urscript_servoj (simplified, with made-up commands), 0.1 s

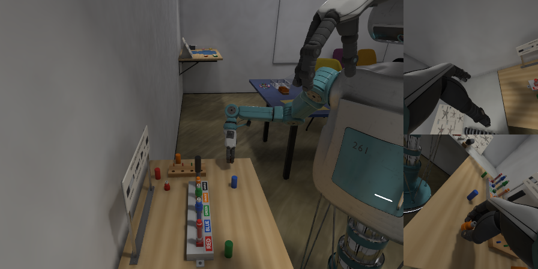R joints -34 36 55 90 87 -89 -88, 175 -554 847, 0 -1 -100, 69 72 -1, 17, tips 15 31 124, 24 63 125, 6 63 125. L joints 123 7 -60 75 72 -115 61, 471 28 1383, 0 0 -100, -100 0 0, 96, tips 15 12 123, 21 -106 124, 4 -106 125. Torso joints 350. Base. Camera 834 252 1465, -48 -77 -43, -85 53 -1
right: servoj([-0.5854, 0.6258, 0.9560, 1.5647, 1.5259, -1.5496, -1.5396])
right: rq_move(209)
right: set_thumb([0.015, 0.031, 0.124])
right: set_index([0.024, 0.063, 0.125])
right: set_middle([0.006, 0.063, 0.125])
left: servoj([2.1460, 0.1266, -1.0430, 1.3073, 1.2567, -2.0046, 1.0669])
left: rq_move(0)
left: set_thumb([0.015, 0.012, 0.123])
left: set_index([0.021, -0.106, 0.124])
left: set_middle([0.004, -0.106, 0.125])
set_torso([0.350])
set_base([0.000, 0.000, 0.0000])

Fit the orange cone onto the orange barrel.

right: servoj([-0.5713, 0.6135, 0.9455, 1.7457, 1.5073, -1.5297, -1.3176])
right: rq_move(247)
right: set_thumb([0.016, 0.040, 0.122])
right: set_index([0.023, 0.059, 0.123])
right: set_middle([0.006, 0.058, 0.123])
set_base([0.000, 0.000, -0.0004])
